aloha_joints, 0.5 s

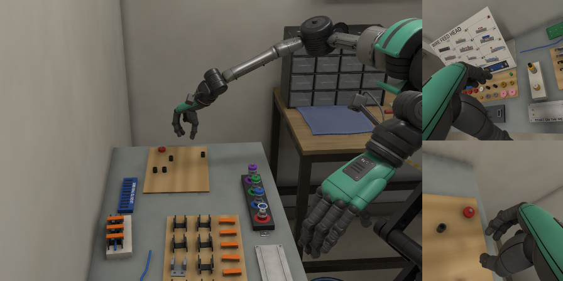R joints 81 85 -98 76 -123 50 -108, 444 -677 70, 0 1 -100, 47 -88 -1, 28, tips 15 25 125, 24 69 125, 6 69 126, -10 40 66, -21 39 60. L joints 67 34 -32 101 42 -103 34, 565 191 321, 0 0 -100, -100 0 0, 96, tips 15 12 123, 21 -106 124, 4 -106 125, -13 -107 122, -28 -104 102. Torso joints 282. Base. Camera 1029 693 827, -39 -79 -47, -90 44 0
[1.161, 0.591, -0.560, 1.765, 0.734, -1.801, 0.590, 1.00, 0.015, 0.012, 0.123, 0.021, -0.106, 0.124, 0.004, -0.106, 0.125, -0.013, -0.107, 0.122, -0.028, -0.104, 0.102, 1.409, 1.488, -1.711, 1.322, -2.147, 0.871, -1.891, 0.30, 0.015, 0.025, 0.125, 0.024, 0.069, 0.125, 0.006, 0.069, 0.126, -0.010, 0.040, 0.066, -0.021, 0.039, 0.060, 0.282, 0.000, 0.000, 0.000]

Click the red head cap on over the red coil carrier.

[1.160, 0.591, -0.561, 1.764, 0.733, -1.799, 0.590, 1.00, 0.015, 0.012, 0.123, 0.021, -0.106, 0.124, 0.004, -0.106, 0.125, -0.013, -0.107, 0.122, -0.028, -0.104, 0.102, 1.495, 1.444, -1.868, 1.261, -2.136, 0.803, -1.859, 0.30, 0.015, 0.025, 0.125, 0.024, 0.069, 0.125, 0.006, 0.069, 0.125, -0.010, 0.041, 0.066, -0.021, 0.039, 0.060, 0.283, 0.000, 0.000, 0.000]
